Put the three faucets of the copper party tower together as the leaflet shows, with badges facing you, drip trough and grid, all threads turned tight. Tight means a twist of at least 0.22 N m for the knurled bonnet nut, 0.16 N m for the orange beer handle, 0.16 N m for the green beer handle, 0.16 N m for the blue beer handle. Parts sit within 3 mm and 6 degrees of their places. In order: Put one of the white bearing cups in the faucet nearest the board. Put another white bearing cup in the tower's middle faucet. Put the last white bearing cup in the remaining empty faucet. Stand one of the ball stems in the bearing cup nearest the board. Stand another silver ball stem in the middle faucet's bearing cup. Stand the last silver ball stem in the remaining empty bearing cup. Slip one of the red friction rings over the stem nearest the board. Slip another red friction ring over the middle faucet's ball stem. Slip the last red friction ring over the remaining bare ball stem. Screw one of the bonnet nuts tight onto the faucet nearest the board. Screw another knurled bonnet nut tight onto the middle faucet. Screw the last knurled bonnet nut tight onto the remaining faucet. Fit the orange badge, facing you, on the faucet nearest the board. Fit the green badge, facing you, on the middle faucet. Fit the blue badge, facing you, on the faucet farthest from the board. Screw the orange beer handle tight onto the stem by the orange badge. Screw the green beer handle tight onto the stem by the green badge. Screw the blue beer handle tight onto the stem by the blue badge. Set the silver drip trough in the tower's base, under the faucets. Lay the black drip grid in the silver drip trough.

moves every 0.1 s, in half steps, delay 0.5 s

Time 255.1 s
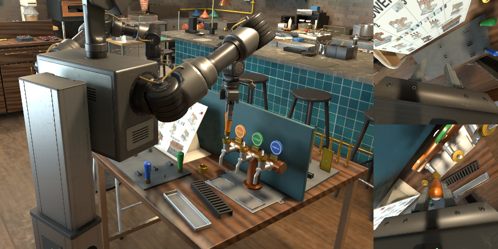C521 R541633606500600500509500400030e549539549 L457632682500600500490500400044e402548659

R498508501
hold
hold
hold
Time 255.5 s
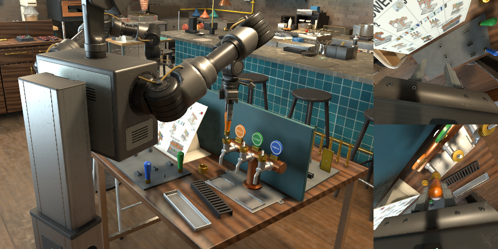C521 R540633606501600500509500400030e549539550 L457632682500600500490500400044e401548659

R500502500498550501500
R500502500498600501500
R500502500498628501500
R500502500498630501500
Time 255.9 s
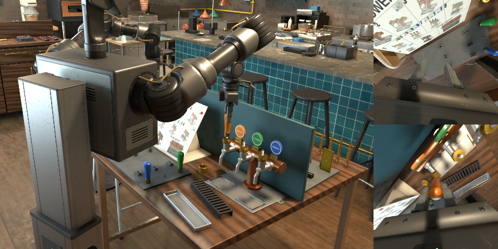C521 R540635606500600500509500400030e550540550 L456632681500600500490500400044e401548659

R500502500498630501500
R500502500498628501500
R500502500500628500500e502506499
R500502500500630500500
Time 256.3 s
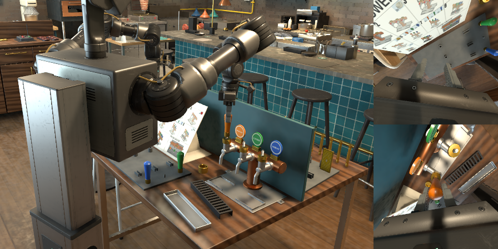C521 R540635606500600500477500403030e551542549 L457632682500600500490500400044e401548659

R500502500500630500500e500500500
R500502500500630500500e500500500
R500502500500628500500e502502499
R500502500500630500500e500500500
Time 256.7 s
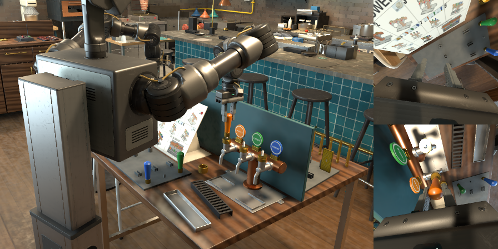C521 R540635606500600500415500447030e554547549 L457632682500600500490500400044e401548659

R500502500500628500500e500500500
R500502500500630500500e499496498
R500502500500630500500
R500502500500630500500e500498500
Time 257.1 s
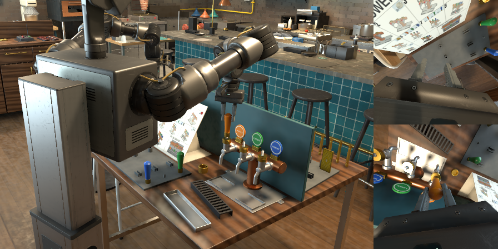C521 R540635606500600500409500542030e554547549 L457632682500600500490500400044e401548659

R500502500500630500500
R500502500500630500500e498496501
R500502500500630500500e500500500
R500502500500630500500e497494499
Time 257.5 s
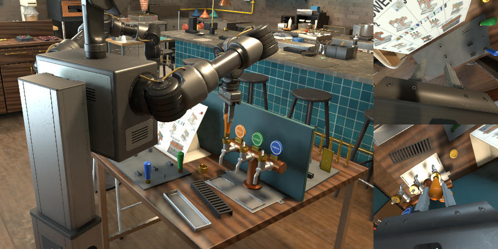C521 R540635606500600500477500597030e554547549 L456632682500600500490500400044e402548659

R500502500500628500500e500500500
R500502500500622500510
R500502500500580500509
hold
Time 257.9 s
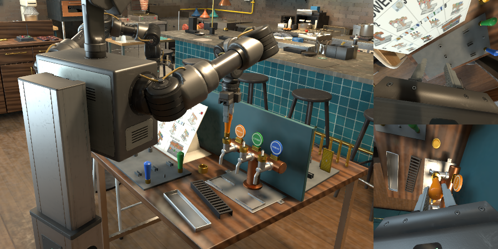C521 R540635606500600500561500579030e554547549 L457632682500600500490500400044e402548659

hold
R497498499500492500500
R497498499500450500500
R500500500500404500500e488478502
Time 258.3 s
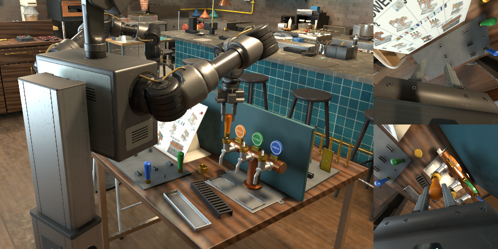C521 R540635606500600500600500504033e554547549 L457632682500600500490500400044e401548659

R502500499500378500500
R502498499500370500500
R500498500500370500500
R500500500500370500500e484474503
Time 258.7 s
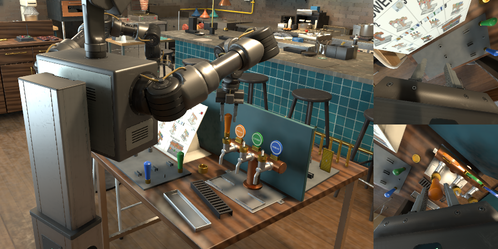C521 R540636606500600500600500490039e555548549 L457632682500600500490500400044e401548659

R500500500500372500500
R500498500500372500500e496490499
R500500500500372500500
R502500499500370500500e503502497
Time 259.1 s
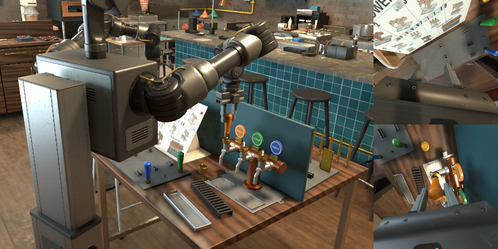C521 R540636606500600500580500560039e553544549 L457632682500600500490500400044e401548659

R500500500500370500500
R500500500501370502500e503504497
R498500501501372502500e502502499
R500500500500370500500e504504499
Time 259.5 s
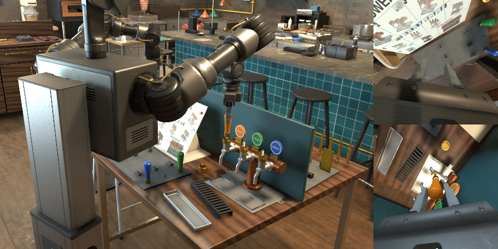C521 R540635606500600499503501600039e550540550 L457632682500600500490500400044e402548659

R500500500502370499500
R500500500500370500500e500500500
R500498500500372500500e500502500
R498500501500372500500e500502500
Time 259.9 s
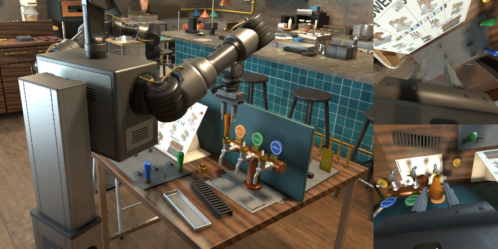C521 R540636606500600500424500565039e550540550 L457632682500600500490500400044e402548659

R500500500500372500500e500500500
R498500501500370500500
R500500500500370500500e494492502
R499500498500378500479
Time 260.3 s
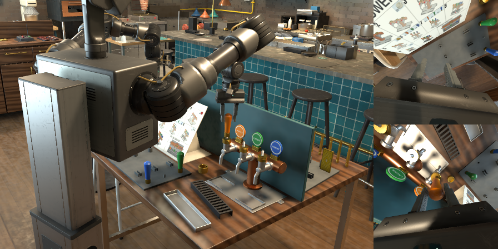C521 R540636606500600500402500481039e550540550 L457632682500600500490500400044e402548659

R499498498500420500500
hold
hold
R501500502500508500500
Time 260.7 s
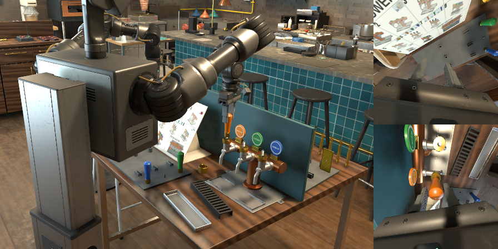C521 R540636606500600500443500418039e550540550 L457632682500600500490500400044e401548659

R501500502500550500500
R501500502500596500500
R501500502500624500500
R501500502500630500500
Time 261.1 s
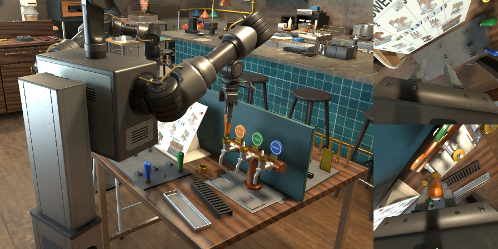C521 R540636606500600500509500400030e549538550 L457632682500600500490500400044e402548659

R501500502500630500500
R501500502500630500500e512520498
R500500500500630500500
R500500500500630500500
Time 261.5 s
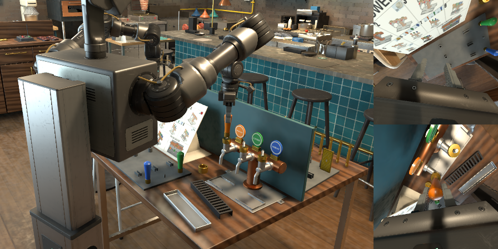C521 R540636606500600500478500403030e550540550 L457632681500600500490500400044e402548659

R500500500500632500500e505508496
R500500500502630499500
R500500500500630500500e499496498
R500500500500628500500e500498500
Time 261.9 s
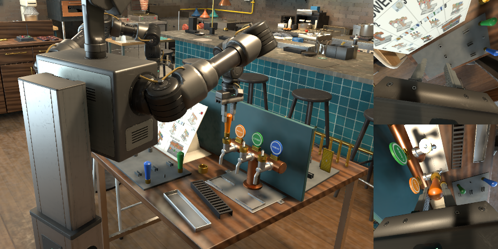C521 R540636606500600499410500456030e552545550 L457632682500600500490500400044e401548659

R500500500500630500500e498496501
R500500500500630500500e500500500
R500500500500630500500e500500500
R500500500499630498500e498498501
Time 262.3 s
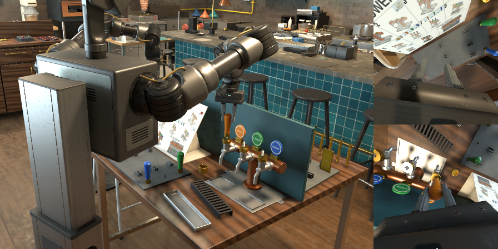C521 R540636606500600500405500533030e554548549 L457632682500600500490500400044e401548659

R500500500500630500500e500500500
R500500500500628500500e498498501
R500500500500630500500
R500500500500630500500e499500503
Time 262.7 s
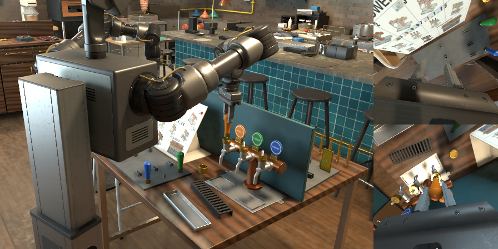C521 R540636606500600500477500597030e554547549 L457632682500600500490500400044e401548659

R500500500500630500500e499500503
R500500500500620500510e499498503
R500500500500580500509
R500500500500534500500
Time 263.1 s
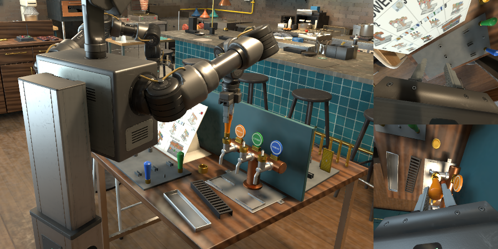C521 R540636606500600500561500579030e554547549 L457632682500600500490500400044e401548659

hold
hold
hold
R499500498498450501500
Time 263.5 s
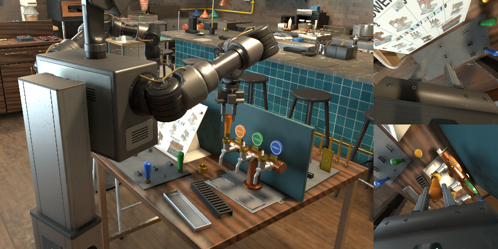C521 R540636606500600500600500504030e554548549 L457632682500600500490500400044e402548659

R499500498500402500500e488480502
R500500500500372500500
R500498500500370500500
R500498500500370500500e486474503
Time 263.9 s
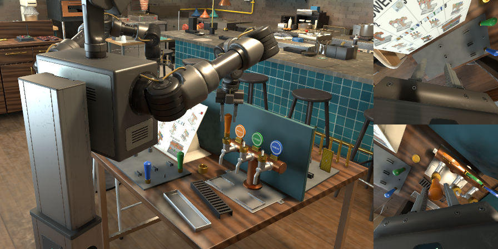C521 R540636606500600500599500489039e554548549 L457632682500600500490500400044e402548659

R500498500500372500500
R500500500500372500500e494488500
R500500500500372500500
R502500499500372500500e502502499
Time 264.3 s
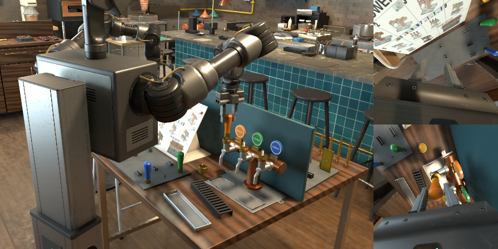C521 R540636606500600500586500552039e553545549 L457632682500600500490500400044e401548658

R500500500500370500500
R500500500501370502500e504504499
R500500500500370500500
R500500500500372500500e502504499
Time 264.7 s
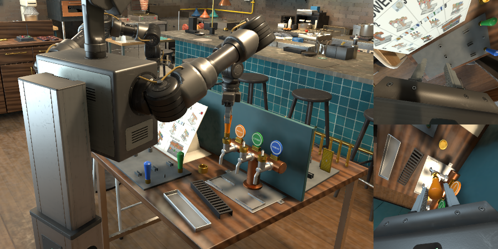C521 R540636606500600500514500599039e550541550 L456632682500600500490500400044e402548659

R500500500500372500500
R500500500501372502500e504504499
R500498500500370500500e502502499
R500500500500372500500e504504499
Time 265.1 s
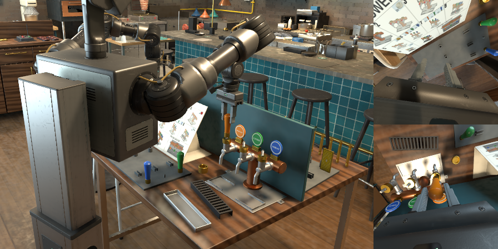C521 R540636606500600500432500573039e550541550 L457632682500600500490500400044e401548659

R498500501500370500500
R498500501501370502500e500500500
R498498501500370500500e502504499
R500500500500370500500
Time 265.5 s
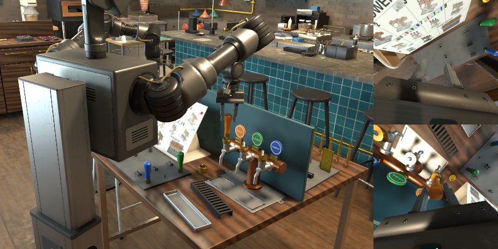C521 R540636606500600500400500493039e550540550 L457632682500600500490500400044e401548659

R500500500500378500479e496494501
R499500498500420500500
R499498498500466500500
hold
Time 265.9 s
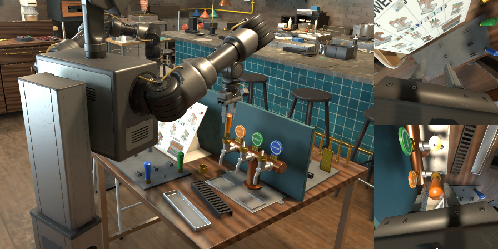C521 R540636606500600500443500418039e550540550 L456632682500600500490500400044e402548659

R501500502500508500500
R501500502500550500500
R501500502500596500500
R501500502500624500500
